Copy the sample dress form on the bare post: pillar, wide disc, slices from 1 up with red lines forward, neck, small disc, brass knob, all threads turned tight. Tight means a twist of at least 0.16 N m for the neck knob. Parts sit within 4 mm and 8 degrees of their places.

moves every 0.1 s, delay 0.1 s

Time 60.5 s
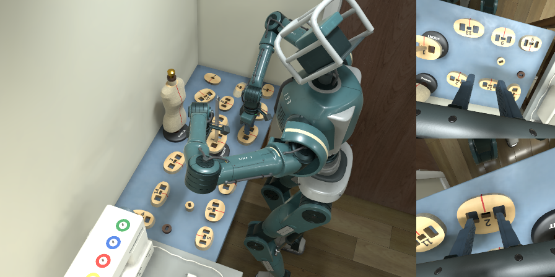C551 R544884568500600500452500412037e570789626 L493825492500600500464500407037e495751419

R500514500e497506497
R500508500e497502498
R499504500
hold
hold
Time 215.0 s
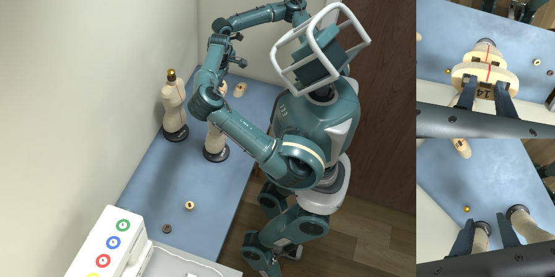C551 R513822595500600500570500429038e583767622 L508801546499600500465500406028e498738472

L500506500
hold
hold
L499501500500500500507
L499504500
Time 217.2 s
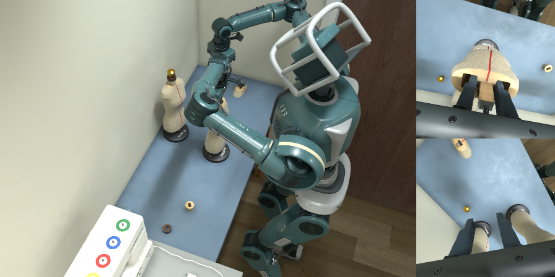C551 R513822595500600500570500429038e583767622 L508824546499600500465500406029e495748475

Re500477497
Re498479496
R500500501e500479496
Re499479495
Re498478494
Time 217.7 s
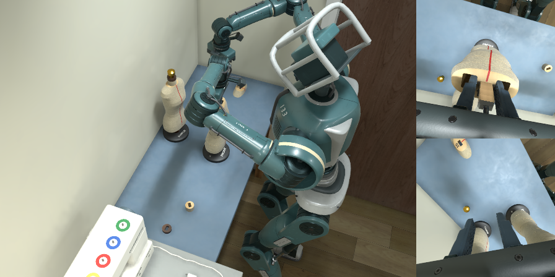C551 R513822595500600500570500429038e582757621 L508824546499600500465500406029e495748475

Re497477493
Re498479493
hold
hold
hold
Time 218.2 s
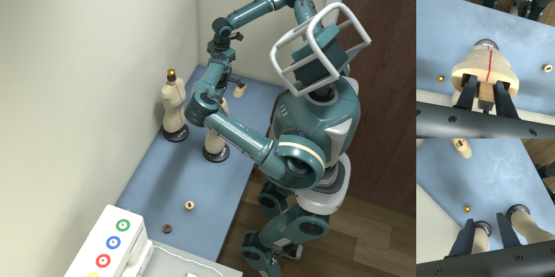C551 R513822595499600500570500429038e581747618 L508824546499600500465500406029e495748475

L500501500500500500510
L500501500500500500509
R500500501
hold
R501500500500500500528 L500498500
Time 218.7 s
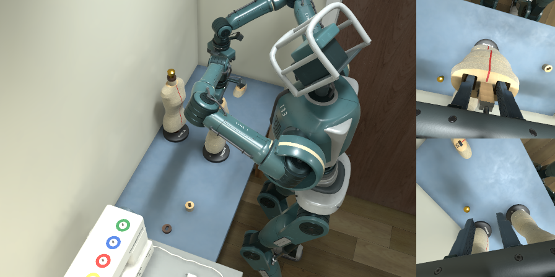C551 R513822595500600500570500429038e581747618 L508824546499600500465500406038e495748475

R503501501500501499500 L500493500
R502506505e503509504 L500485500500501500500
R498520513e500523507 L500473500500502500500
R494534521499499500500e499533509 L500463498500505500500
R495542528500497500500e498531507 L502458494500509500500
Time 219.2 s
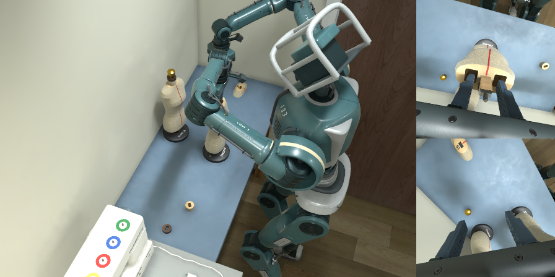C551 R513828599501600500569500428066e582751619 L508816545499600500463500407038e495746474

R498544531500495501500e500526505 L504461486500512500500
R502543533501493502500e505526505 L505475473500513500500
R506543534501491502500e508526505 L505489463500514500500
R511541535501490502500e509520504 L503503455499516500500
R515540535501489501500 L500511451499518500500
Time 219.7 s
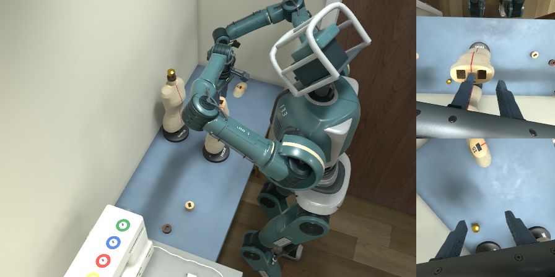C551 R513850615499600500577501437066e583766622 L510803533499600501443500418038e494738462

R520538535501489502500 L498516449499518499500
R524537534501489502500 L496517449500518499500e490510452
R528533533501490502500e521517503 L495517450500518500500e494510452
R532530530501490501500 L494516451499517500500e496513452
R535526525501492501500 L494514454499514500500e499513454
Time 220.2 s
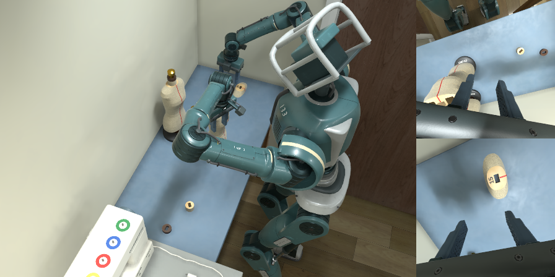C551 R525869633496600502588504453066e590775623 L508810507499600501420500440038e488742438

R533519518501495501500 L493511461499511500500e502511460
R526511510500497501500 L495508473500507500500e503508470
R517506503 L497505484500504500500e503505483
R508502500500500500500
R502501500
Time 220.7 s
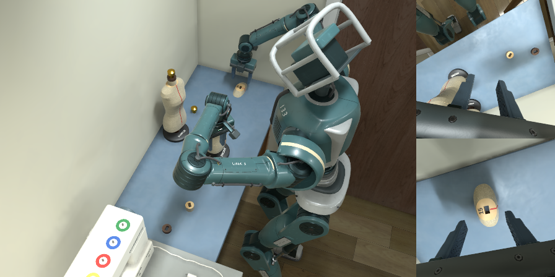C551 R539876640495600502591505459066e600777624 L506815492500600501412500453038e489747420

L500500500499500500500
hold
R500502500
R499509501500501501500
R498517501500502501500
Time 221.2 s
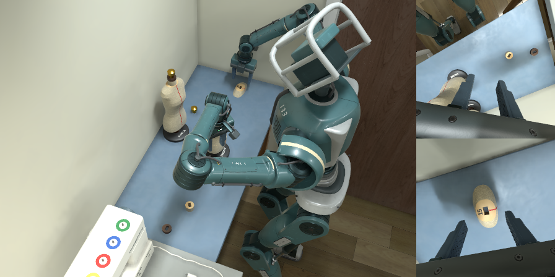C551 R539877640495600502591505459066e600778624 L506815492500600500412500453038e489747420

R498522501
R499524501
R499522501
R500518500
R500513499
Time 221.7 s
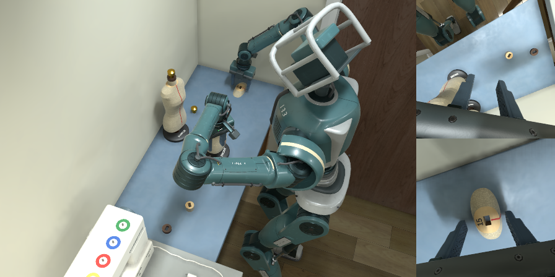C551 R538888640495600503590506457066e594782623 L506815492500600500412500453038e489747420

R500508499
hold
R500501500
R500500500500500501497
hold
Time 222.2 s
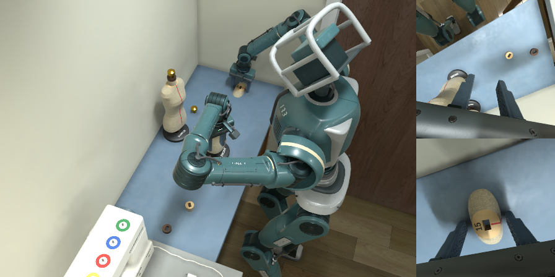C551 R538891640494600502590506457065e592784623 L506815492500600500412500453038e489747420

R500500500500500500497
hold
R500500500500500500497
hold
R500500500500500500497
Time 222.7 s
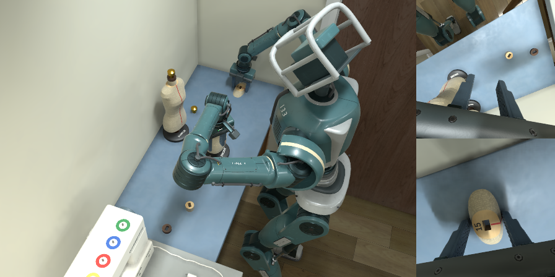C551 R538891640494600502590507457057e593784623 L506815492500600500412500453038e489747420

hold
R500500500500500500497
hold
R500500500500500500497
hold
R500500500500500500497
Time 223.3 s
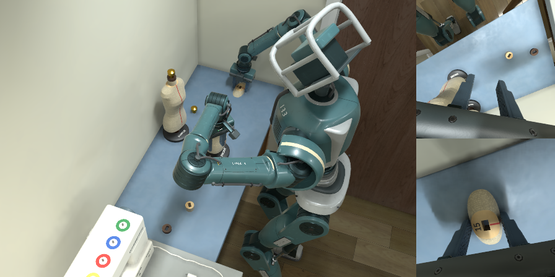C551 R538891640494600502590507457050e593784623 L506815492500600500412500453038e489747420

R500496500
R500490500
R495483501
R489479501
R477475499e492490500
R467473495e483490499
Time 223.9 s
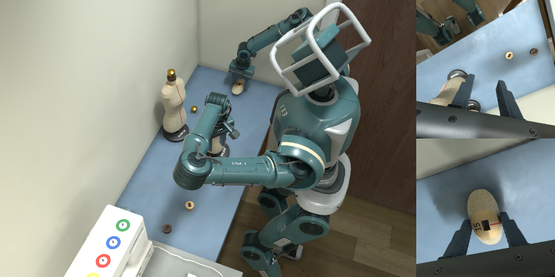C551 R536885640494600502590507457049e594782623 L506815492500600500412500453038e489747420

R462469489
R463466484
R467462480
R471460476
R475460474
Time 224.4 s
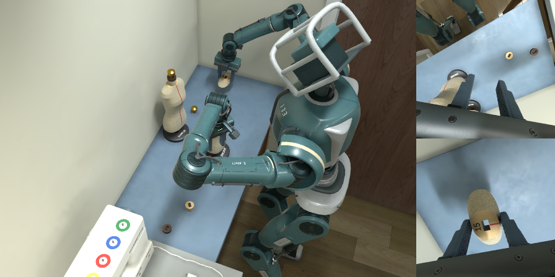C551 R518868634494600502590507457049e586776623 L506815492500600500412500453038e489747420

R477461473e488483498 Le500501500
R479460471
R482460469
R484460467500499500500
R486460466
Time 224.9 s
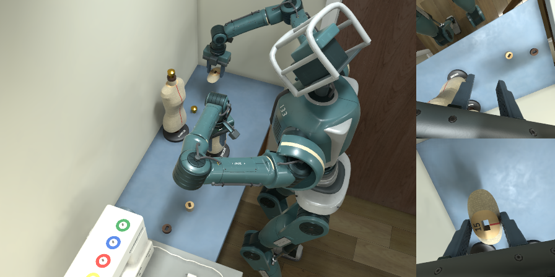C551 R507847620494600502590507457049e581768622 L506815492500600500412500453038e489747420

R488461465
R491461464500499499500e488481494
R493462462500498499500e488480493
R495463461e489482493
R497464460499499500500e489485493
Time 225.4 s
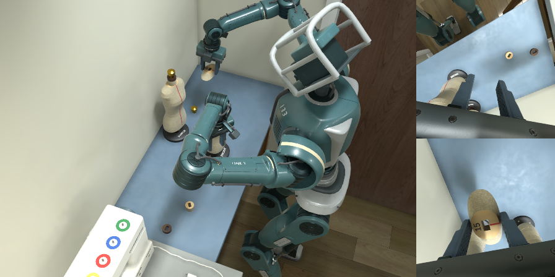C551 R501827601494600502591506460049e576760619 L506815492500600500412500453038e489747420

R499465460499499500500e489483492
R502467458e489482491
R504468457500498500500e488481489
R507471456e488483489
R509473455e487482487
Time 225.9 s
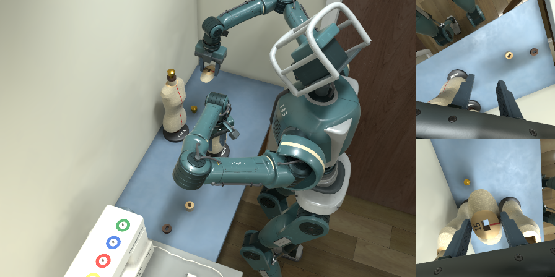C551 R501809579494600502592506462049e570751615 L506815492500600500412500453038e489747420

R511478453499499500500e486483486
R512482454e487484486
R512490458e486487486
R510497464e486490486
R507504471
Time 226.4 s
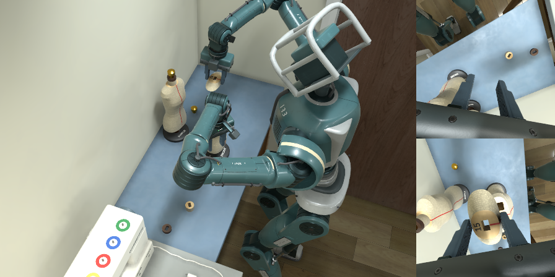C551 R507798556494600501593506463049e563742608 L506815492500600500412500453038e489747420

R503509477500499500500
R500512486
R499513495
R500509499
hold
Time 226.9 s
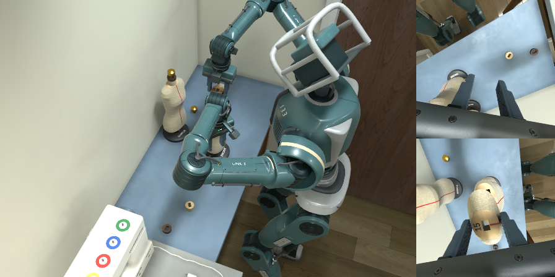C551 R508803546494600502593506464049e557741604 L506815492500600500412500453038e489747420

hold
R500502501
R500504501499499500500
R501508501
R501511500
